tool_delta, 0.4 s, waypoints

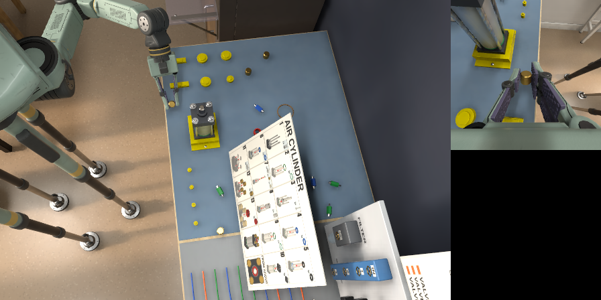R -148 1056 529, 16 72 -67, -97 0 -23, 20. Base. Camera 1938, 2 95 33, 100 -2 0

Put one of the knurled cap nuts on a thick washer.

R498498497514532489492 B500500500
